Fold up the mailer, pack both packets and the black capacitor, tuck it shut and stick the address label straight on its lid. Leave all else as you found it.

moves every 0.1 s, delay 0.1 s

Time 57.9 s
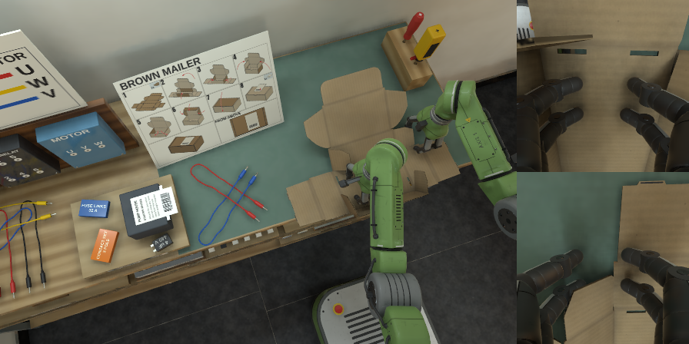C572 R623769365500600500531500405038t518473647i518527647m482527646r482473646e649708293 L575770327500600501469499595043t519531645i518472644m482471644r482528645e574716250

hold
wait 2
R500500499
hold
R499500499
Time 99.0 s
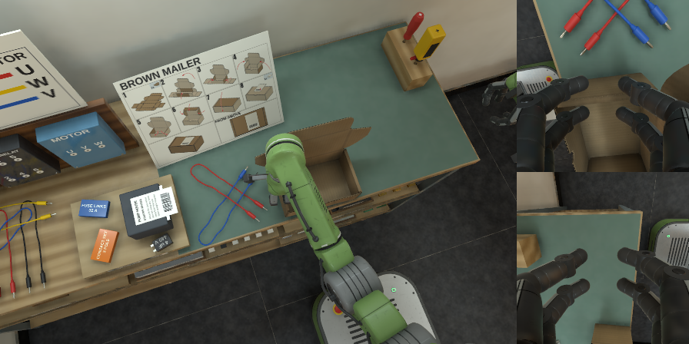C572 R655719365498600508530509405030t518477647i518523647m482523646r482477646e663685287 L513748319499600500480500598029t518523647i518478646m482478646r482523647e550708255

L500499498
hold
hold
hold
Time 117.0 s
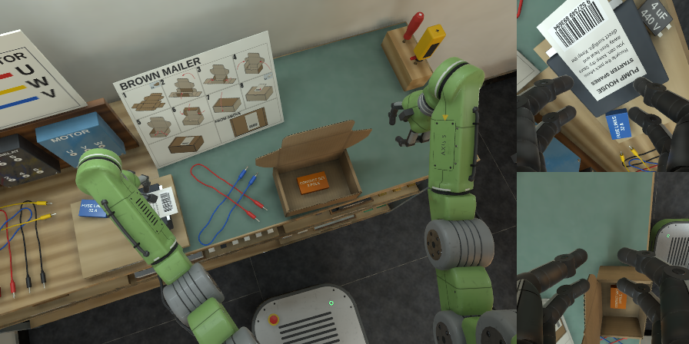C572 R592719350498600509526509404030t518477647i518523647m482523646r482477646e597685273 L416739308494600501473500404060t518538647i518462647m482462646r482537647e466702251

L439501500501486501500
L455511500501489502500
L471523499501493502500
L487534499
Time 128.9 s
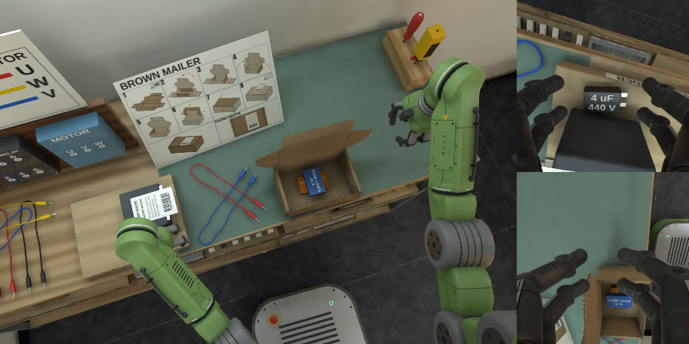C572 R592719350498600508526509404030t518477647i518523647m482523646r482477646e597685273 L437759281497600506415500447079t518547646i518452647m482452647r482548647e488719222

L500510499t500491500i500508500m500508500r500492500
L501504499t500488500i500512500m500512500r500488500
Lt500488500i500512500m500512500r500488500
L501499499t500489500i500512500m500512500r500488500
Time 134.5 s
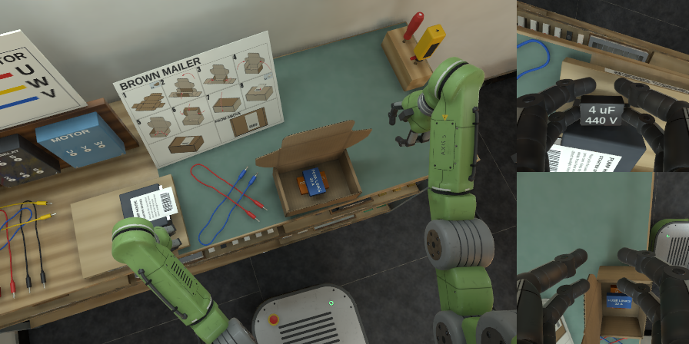C572 R592719350498600508526509404030t518477647i518523647m482523646r482477646e597685273 L437748279496600507416500446017t518518643i518485642m482470646r482529646e488716222

L528469512499503500500
L545484519500505500500
L557495523500506500500
L563499526500506499500
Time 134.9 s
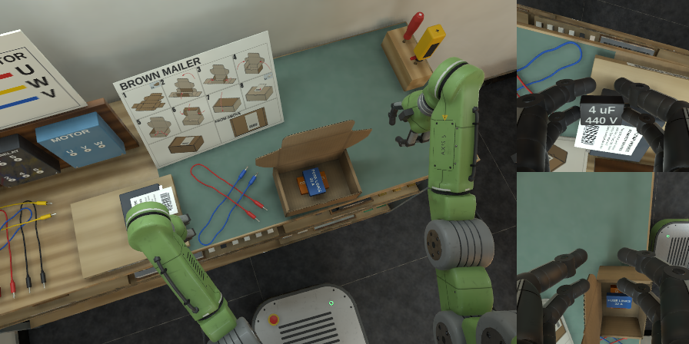C572 R592719350498600508526509404030t518477647i518523647m482523646r482477646e597685273 L447738284496600506414499450017t518518643i518485642m482470646r482529646e490708223

L566500527500506499500
L566501527501506499500
L565501527501507499500
L563501527501506499500
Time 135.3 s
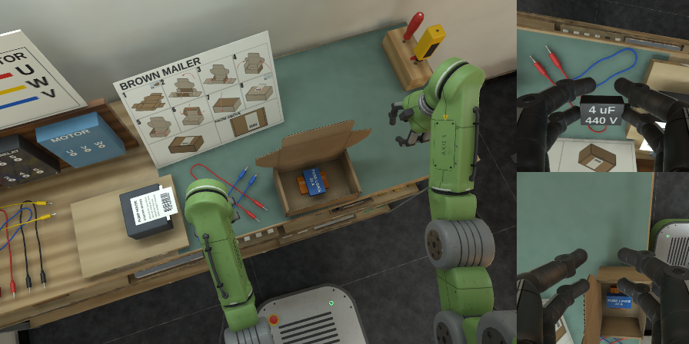C572 R592719350498600508526509404030t518477647i518523647m482523646r482477646e597685273 L477738297496600507409499458017t518518643i518485642m482470646r482529646e497708225

L561501526501506499500
L561503525501505499500
L561505525502505500500
L560506524502504500500
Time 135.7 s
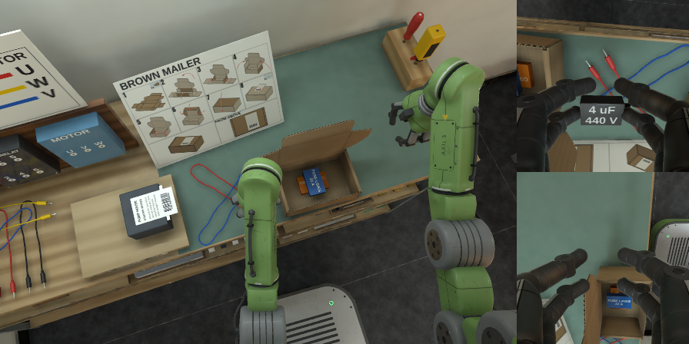C572 R592719350498600508526509404030t518477647i518523647m482523646r482477646e597685273 L499739306496600507406499465017t518518643i518485642m482470646r482529646e503709232

L558507524502504499500
L556507523503504499500
L555507522503504499500
L553509521503503500500
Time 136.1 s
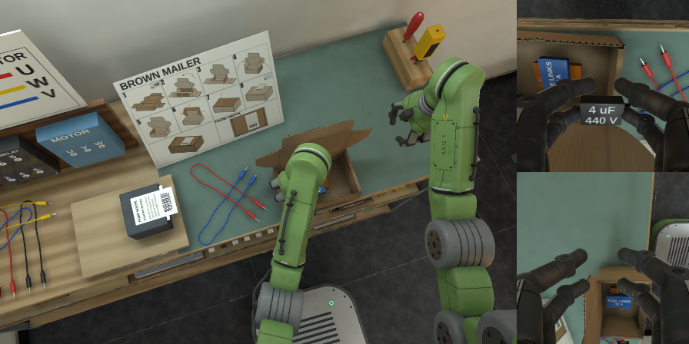C572 R592719350498600509526509404030t518477647i518523647m482523646r482477646e597685273 L523742317496600509405499470017t518518643i518485642m482470646r482529646e511712242

L543516516502502499500
L531523511
L517517505501501499500
L505506501
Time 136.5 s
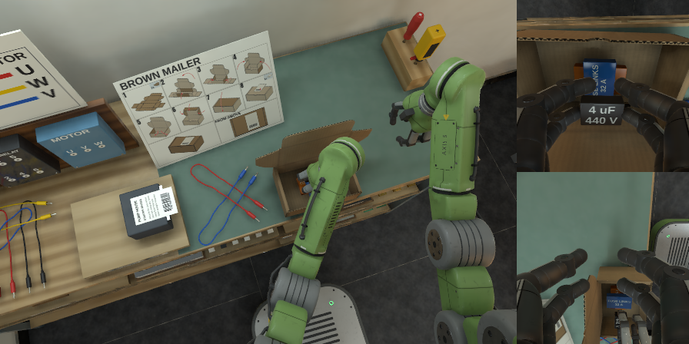C572 R593719351498600508526509404030t518477647i518523647m482523646r482477646e597685273 L543750324496599510404499473017t518518643i518485642m482470646r482529646e519713249

hold
hold
hold
hold
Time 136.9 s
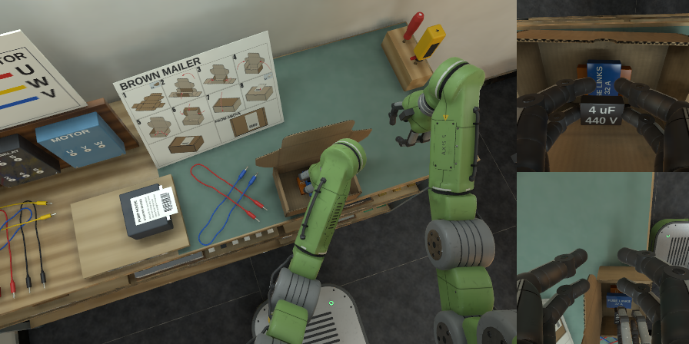C572 R592719350498600508526509404030t518477647i518523647m482523646r482477646e597685273 L543751325497599511403500474017t518518643i518485642m482470646r482529646e520714249

L499513500498500499500
L498526500496500498500
L498527500
L498518500499500499500t500501500m500517495
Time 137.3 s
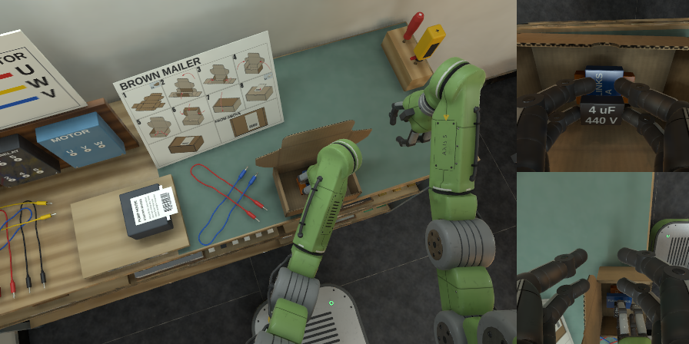C572 R592719350498600508526509404030t518477647i518523647m482523646r482477646e597685273 L543757325498600507403500474017t518518643i518485642m482470646r482529646e519715250

L499509499t500506501i500494502m500511497r500492498
Lt500516503i500482504m500498500r500504500
Lt500521503i500475504m500489501r500512501
Lt500517502i500479503m500487501r500513501
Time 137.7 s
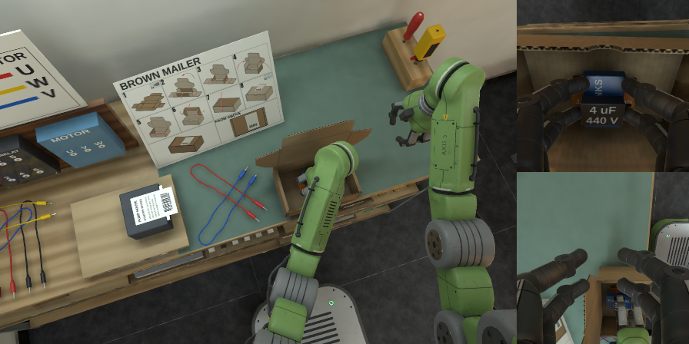C572 R592719350498600508526509404030t518477647i518523647m482523646r482477646e597685273 L543761325498600507403500474039t518530646i518474645m482469646r482531646e519715249

L499500499i500488501r500513501
Lt500503500m500496500r500507500
Lr500501500
L499496498
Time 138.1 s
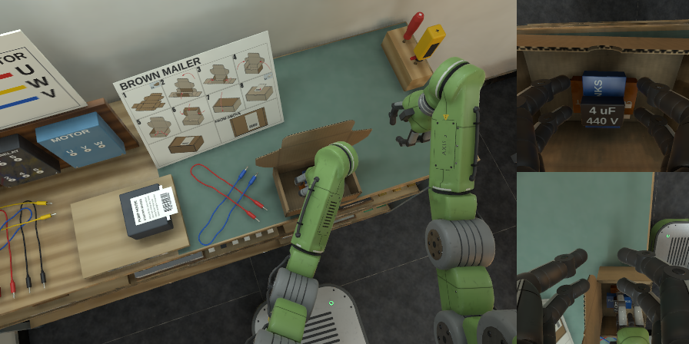C572 R592719351498600508526509404030t518477647i518523647m482523646r482477646e597685273 L543761325498600507403500474067t518542647i518458647m482458647r482544647e519716249

L499481494503500501500r500498500
L498464490505500501500t500497500i500503500m500503500r500497500
L491457486504503501500t500492500i500508500m500508500r500492500
L483457484501508501500t500488500i500512500m500512500r500488500
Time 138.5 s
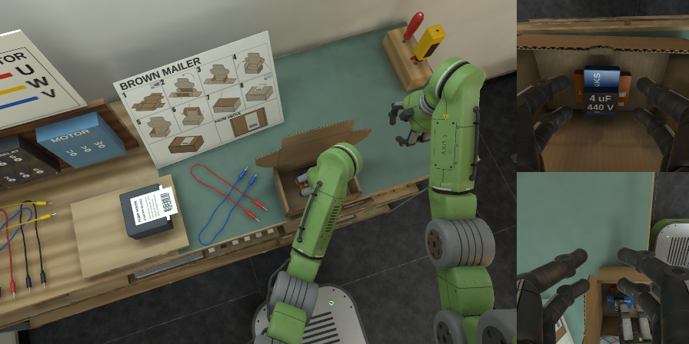C572 R592719351498600508526509404030t518477647i518523647m482523646r482477646e597685273 L542752323498599512403501474065t518541647i518460647m482459647r482542647e519716247

L474460489499521501500t500488500i500512500m500512500r500488500
R495498500 L467463496498533501500t500488500i500512500m500512500r500488500
R478494503497500499500 L463466500497541501500t500498499i500504499m500504499r500496499
R460491506494499498500 L461467502497545501500t500493498i500511497m500511497r500489497
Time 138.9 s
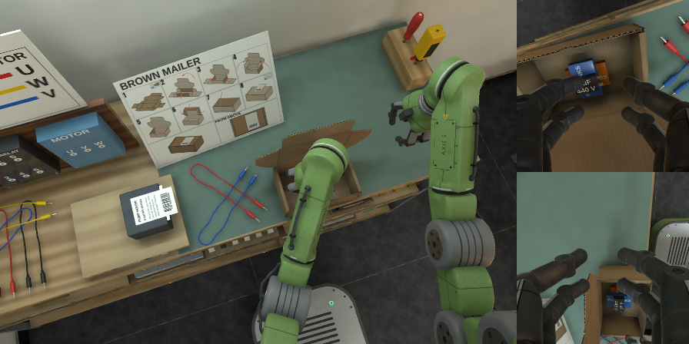C572 R591719351498600508526508404030t518477647i518523647m482523646r482477646e597684273 L531736320501599512400500508035t518525647i518474647m482473647r482528647e515710245

R452490507493499498500 L461467505497547502500t500498500i500503500m500503500r500496500
R455494506494499499500 L460467508497548502500t500496499i500505499m500505499r500495499
R468506503497499499500 L464470513497545502500t500501501i500498501m500499501r500501501
R482517499499499500500 L468475519497541503500t500498499i500504499m500504499r500496499
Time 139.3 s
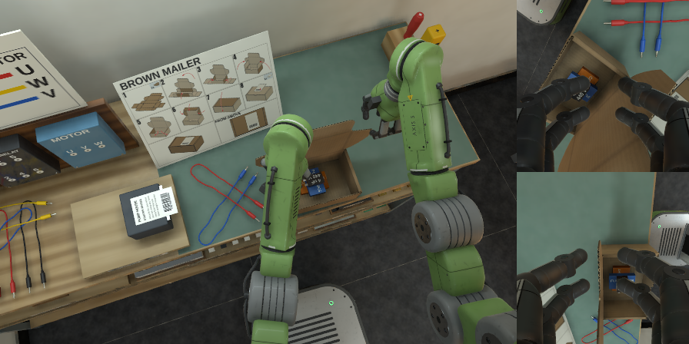C572 R573716354501600498527498404030t518477647i518523647m482523646r482477646e589677281 L515722322505600505427500569027t518522645i518479646m482479646r482522645e508694248

R494515497 L473481526496536504500t500493498i500511497m500511497r500490497
Re499499500 L478489529496531504500t500501501i500498501m500498501r500501501e494453530
R501500499 L488504523498521503500t500503502e497471520
Re500499501 L498517512500510501500e500499510
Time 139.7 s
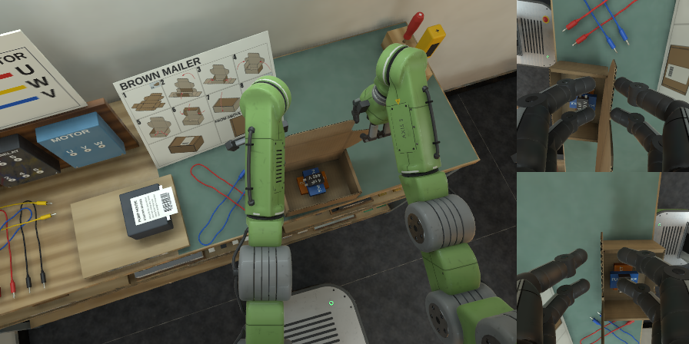C572 R570721353501600498528498404030t518477647i518523647m482523646r482477646e587680282 L505716333502600497468503595022t518520646i518482645m482482645r482518645e504675259

L502516503501503501500
L501506499
hold
hold
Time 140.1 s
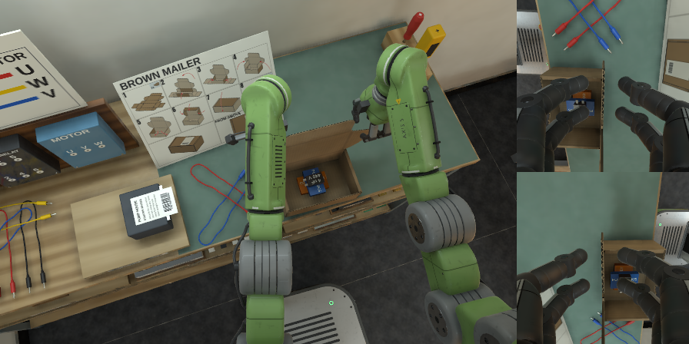C572 R570721353500600498528498404030t518477647i518523647m482523646r482477646e587679282 L505721335501600498473502596029t518523647i518477647m482477647r482522646e504675261

R500509499t500503500i500497500m500498500r500502500 L501509499t500497500i500503500m500503500r500498500
R500519499500501500500t500505500i500495500m500495500r500505500 L501519499t500495500i500505500m500505500r500495500
R500524498t500505500i500494500 L501525498t500495500i500505500m500505500
R499521498t500505500i500494500m500495500r500505500 L501522498t500495500i500505500m500505500r500495500
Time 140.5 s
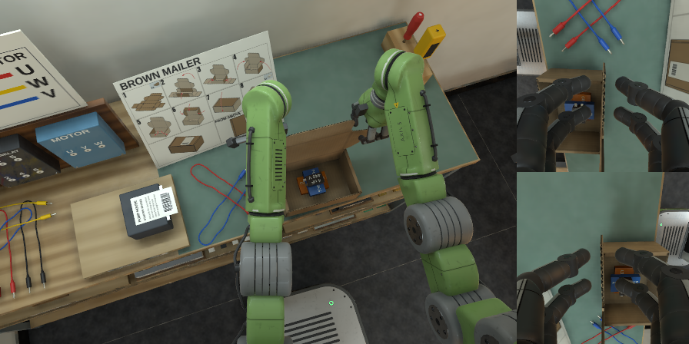C572 R570726353500600498527498404023t518481647i518520647m482520646r482480646e587682282 L505726335500600498473502596022t518519647i518481647m482480647r482519646e504678261

R500513498t500505500i500494500m500495500r500505500 L500513497t500495500i500505500m500505500r500495500
Rt500505500i500494500m500495500r500505500 L500505497t500495500i500505500m500505500r500495500
Rt500505500i500494500m500495500r500505500 Lt500495500i500505500m500505500r500495500
Rt500505500i500494500m500495500r500505500 Lt500495500i500505500m500505500r500495500
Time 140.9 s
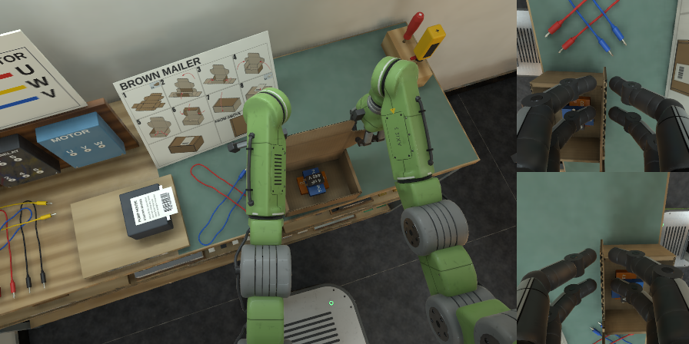C572 R570731353500600498527498404009t518487647i518513647m482515647r482486647e587686281 L505731335500600498473502596010t518513647i518486647m482486647r482514647e504682260

Rt500505500i500494500m500495500r500505500 Lt500495500i500505500m500505500r500495500
Rt500505500i500494500m500495500r500505500 Lt500494500i500506500m500506500r500495500
Rt500505500i500499499m500495500r500505500 Lt500495500i500506500m500506500r500495500
Rt500500499i500499499m500495500r500505500 Lt500498499i500502499m500502499r500499499
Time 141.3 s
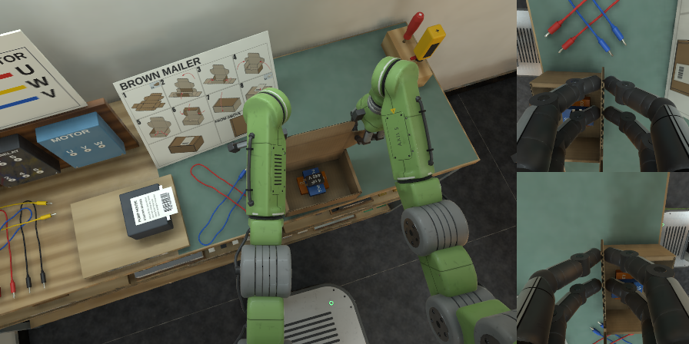C572 R570731353500600498527498404000t518492647i518508648m482509647r482491647e587686281 L505731335500600498473502596000t518507647i518491647m482491647r482509647e504682260

Rt500505498i500491497m500495498r500505498 Lt500493496i500511495m500510495r500491496
Rt500510495i500481492m500486493r500512493 Lt500487493i500519490m500518490r500483491
Rt500516492i500475487m500479488r500520488 Lt500483491i500523487m500522488r500477488
R500499497500503500500t500517491i500475486m500478488r500521488 L500499498501496500500r500478488
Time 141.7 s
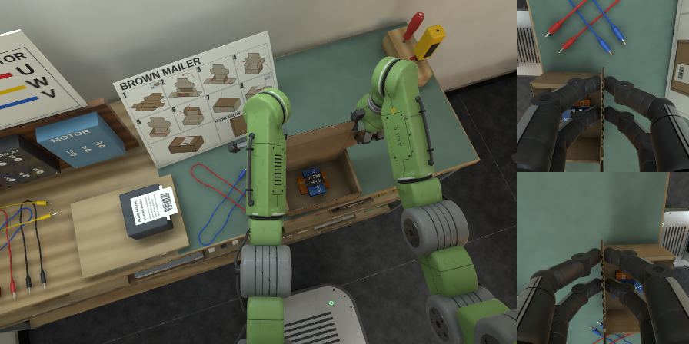C572 R570731353500600498527498404000t518493647i518507647m482507646r482493646e587686281 L505731335500600498473502596000t518506647i518493647m482493646r482507646e504682260

R500499491501521500500m500479488 L503498492502479500500
R501499483503540500500 L507498485503461500500r500480489
R499500477505549502500 L511500480504451500500
R497501475506551504500e504522473 L514501479507449500500e503513490
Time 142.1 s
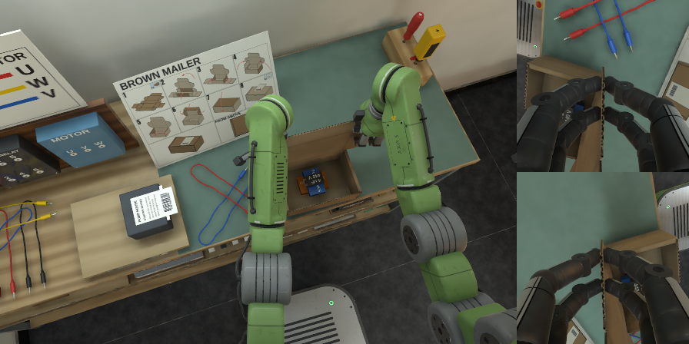C572 R571731349500600501491501400000t518493647i518506647m482507646r482494646e588690278 L507731332500600501440499580000t519506646i518493646m482493646r482507646e505686256

R495503475508550506500 L516502480509450499500
R494504475509549508500 L518504482513452498500
R492507476510547511500 L519507483515454496500
R491508477512545513500 L518508485516456495500
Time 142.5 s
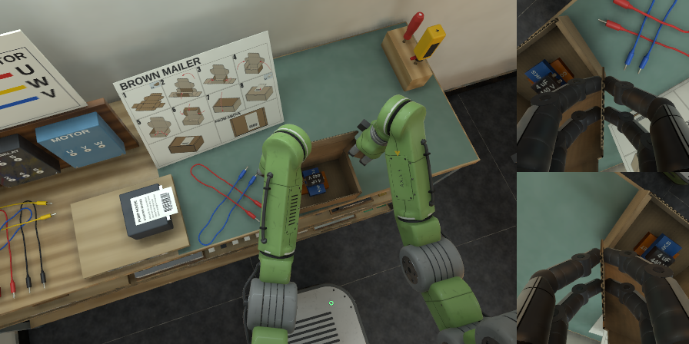C572 R569733340496599515428507431000t518493647i518506647m482507646r482494646e590701265 L513733325496599516403493522000t519506646i518493646m482493646r482507646e507696245

R492510479513538514500 L516510486518462495500
R494512481515530514500 L514512486520471496500
R498513484516518511500 L510513487519483498500
R500514487517507508500 L506514487518493501500
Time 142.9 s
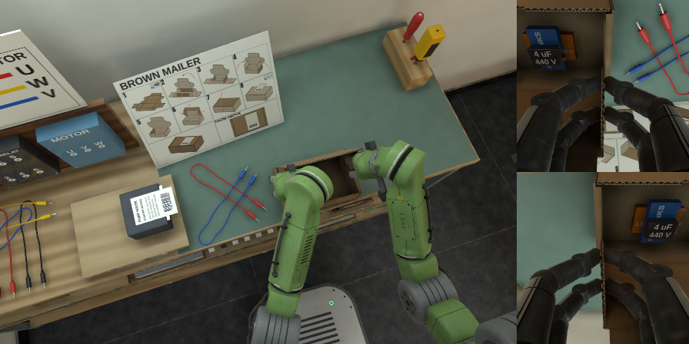C572 R566737332490592537403500474000t518493647i518506647m482507646r482494646e593717249 L519737320489592538404500472000t518506646i518493646m482493646r482507646e509711230

R502515488518502507500 L504514488518498504500
R502514489517501506500t500513494i500482491m500484492r500516492 L504514489517499504500
R501508492511500504500t500504499i500494498m500494498r500505498e510506472 L502509493511500503500e493515475
R501502496504499501500t500499500i500501500m500501500r500499500e505499486 L501503496505500501500
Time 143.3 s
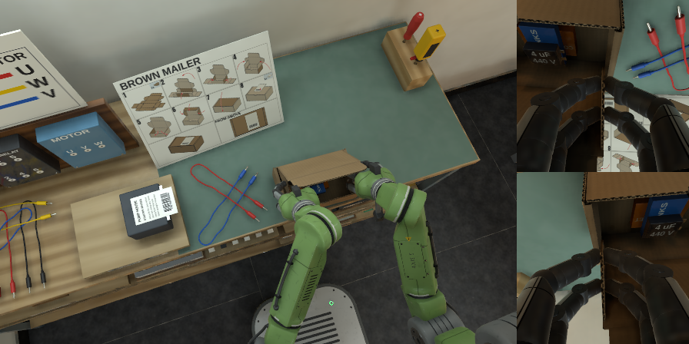C572 R566741329485582556403498478000t518493647i518506647m482507646r482493646e599726230 L521741316484581556405503469000t518506646i518493646m482493646r482507646e507720214

R500499500r500499500
R500497499500499499500t500499499i500502499m500502499r500499499
R502490493t500498499m500502499r500498499
R503481487t500495499i500507500m500505500r500495500
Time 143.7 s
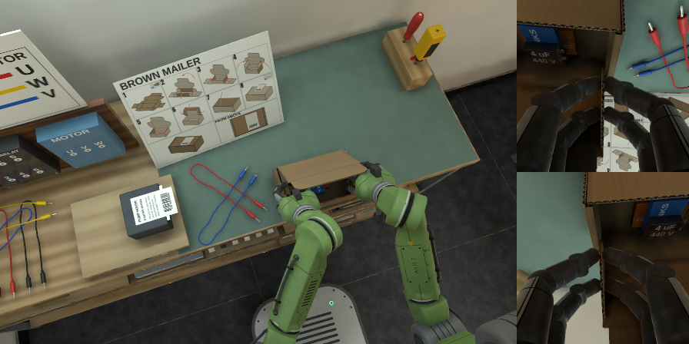C572 R567741328484580558403498476002t518490647i518508647m482509646r482491646e600725227 L521742316484579559405504469000t518506646i518493646m482493646r482507646e506721211

R504478484500499499500t500494499i500508500m500506500r500492500
R505478484501496497500t500497500i500504500m500503501r500496501
R507479488502486490500t500495500i500507500m500507500r500493500
R508480491504475482500t500493500i500509500m500509500r500492500
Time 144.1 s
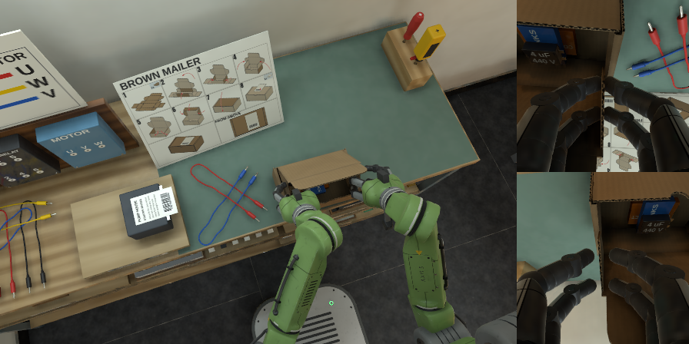C572 R569733322484580558404501472014t518484646i518515647m482514646r482484646e601724225 L521742315484579559405503469000t518506646i518493646m482493646r482507646e506721211

R509480494506467476500m500508500
R508479495507464473500i500504500
R505478494507463473500
R500478493507464474500
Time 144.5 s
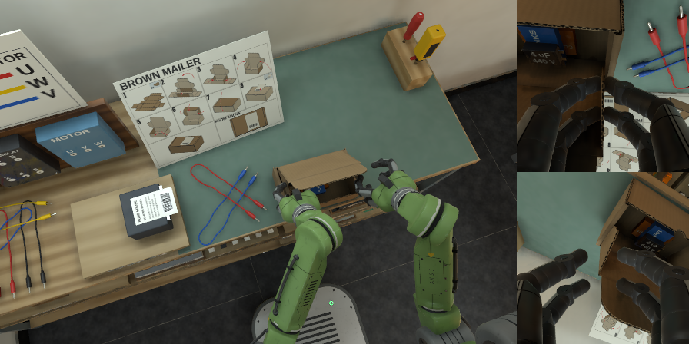C572 R572724320484580558433534434029t518477646i518523647m482522646r482477646e601720224 L521742315484579559405503469000t518506646i518493646m482493646r482507646e506721211

R495476492507465475500
R490475492507466475500
R486476491507468476500
R483479491506470479500
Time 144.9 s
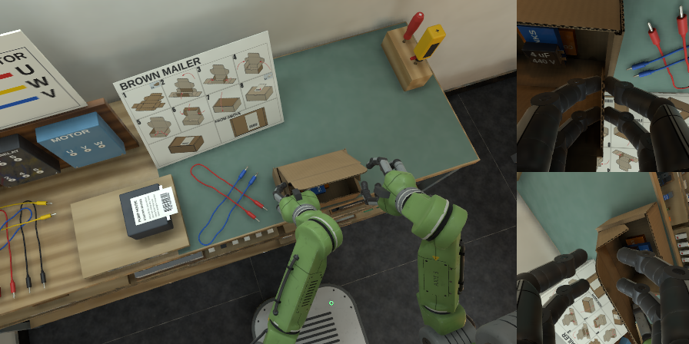C572 R569714317485580558488557419029t518477646i518523647m482523646r482477646e601715226 L521742315484579559405503469000t518506646i518493646m482493646r482507646e506721211

R478487492504479485500
R474496494502488492500
R470502496501495497500
R472504496501498499500
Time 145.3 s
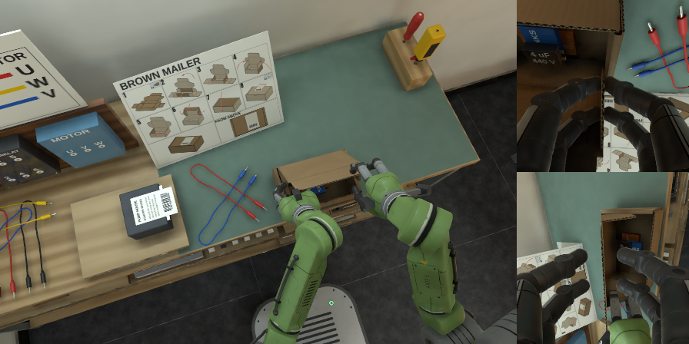C572 R560710314484580558521560423029t518477646i518523647m482523646r482477646e600711228 L521742315484579559405503469000t518506646i518493646m482493646r482507646e506721211

R481503497
hold
hold
hold
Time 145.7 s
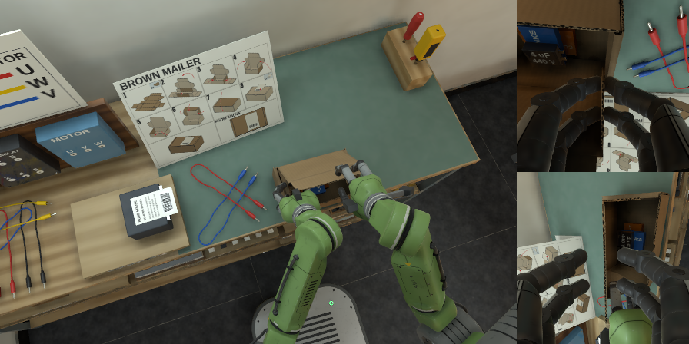C572 R553711313485580558522560423029t518477646i518523647m482523646r482477646e599711231 L521742315484579559405503469000t518506646i518493646m482493646r482507646e506721211

hold
R500505502t500502500i500497500m500498500r500502500 Lt500481489i500526485m500525485r500475485
R499511506t500504500i500495500m500496500r500504500 Lt500472482i500537473m500537474r500463474
R498514508t500504500i500495500 Lt500470480i500540470m500539470r500461471
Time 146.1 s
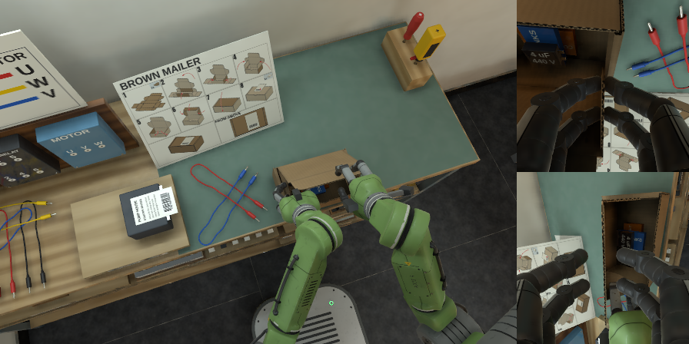C572 R553712314484580558522560423028t518478646i518522647m482522646r482477646e599711230 L521742315484579559405503469000t518506646i518493646m482493646r482507646e506721211

R499513508501499501500t500504500i500495500m500496500r500504500 Li500540469r500461470
R500508505t500504500i500495500m500496500r500504500 Lt500471480m500539470
Rt500504500i500495500m500496500r500504500
Rt500504500i500495500m500496500r500504500
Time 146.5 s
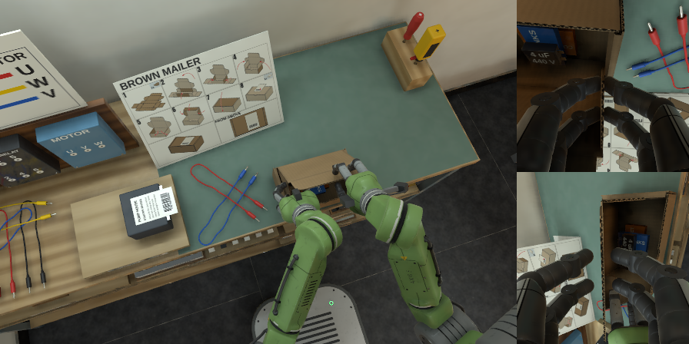C572 R552718317483579558522561424015t518484646i518515647m482517646r482482646e599714231 L521742315484579559405503469000t518505646i518493646m482494646r482506646e506721211

Rt500504500i500495500m500496500r500504500
Rt500504500i500495500m500496500r500504500
Rt500504500i500495500m500496500r500504500
Rt500504500i500495500m500496500r500504500
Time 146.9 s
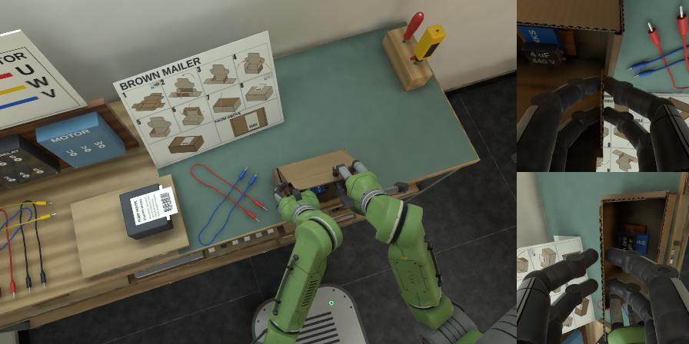C572 R552717317483579558522561424004t518489646i518509647m482512646r482487646e599714231 L521742315484579559405503469000t518505646i518493646m482494646r482506646e506721211

Rt500504500i500495499m500496500r500504500
Rt500499500i500500499m500496500r500504500
Rt500499500m500496500r500504500
Rt500501500i500498499m500498500r500499500
Rt500513495i500481492m500484492r500516492
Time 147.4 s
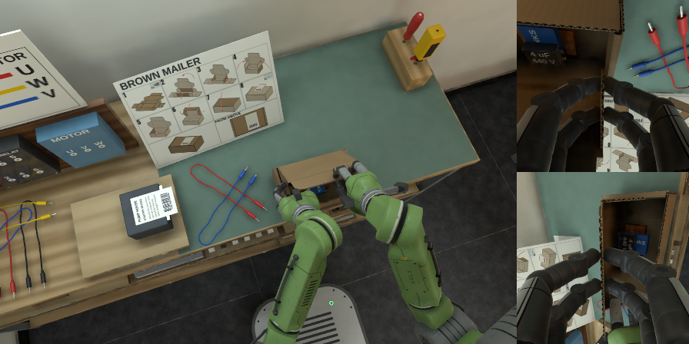C572 R552717317483579559522561424002t518490647i518508647m482508647r482491647e599714231 L521742315484579559405503469000t518505646i518493646m482494646r482506646e506721211

Rt500524487i500466479m500469480r500531480
Rt500530480i500458468m500460469r500540469 Lt500477486i500532479m500532479r500469480
Rm500462470r500539470 Lt500492496i500512494m500512494r500488494
Rr500539471 L501499499500501501500t500501500i500499500m500499500r500501500
Lt500501500
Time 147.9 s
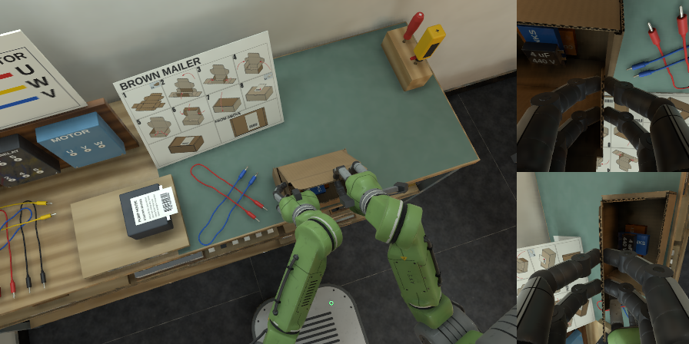C572 R552718317483579558522561424000t518493646i518505646m482505645r482493645e599714231 L521742315484579559405503469000t518506646i518493646m482493646r482506646e506721211

Rm500462471 L501497497t500501500i500499500m500499500r500501500
L502490491499500500500t500501500i500498500m500498500r500501500
L503481486t500501499r500501499
L503477483500502501500t500508499i500493500m500492500r500507499
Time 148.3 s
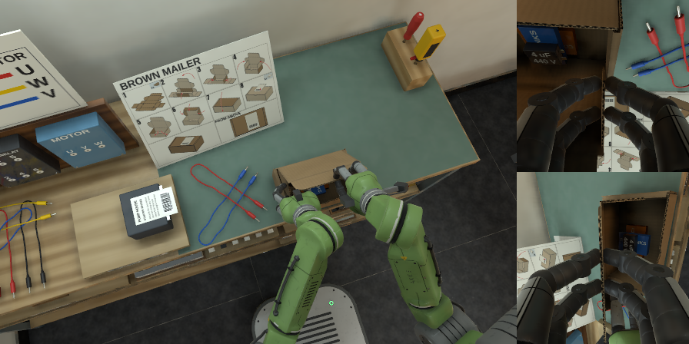C572 R552717317483579559522561424000t518493646i518505646m482506645r482494645e599714231 L521741314483579559405502470002t518509647i518491646m482491646r482510647e506721211

L501478483499506505500t500510499i500492500m500492500r500509500
L491483486496517513500t500507500
Ri500460468r500538472 L481489490494528521500t500502501r500503501
L476493494492535524500m500498500
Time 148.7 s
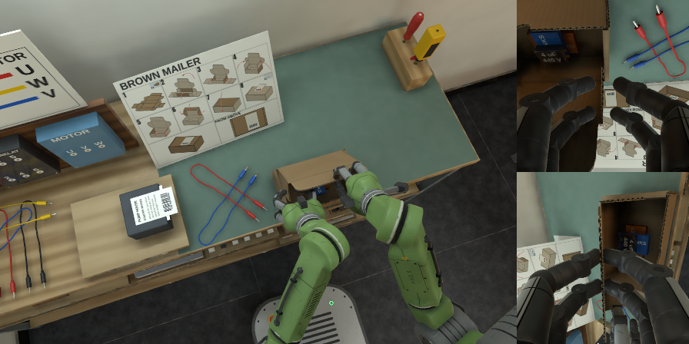C572 R552717317483579559522561424000t518493646i518505646m482506645r482494645e599714231 L521732308484579559402494481018t518518646i518484646m482484646r482517646e505719208

L476495498490536523500
L479499506487536519500
L484504514483535514500
L488507522480534510500
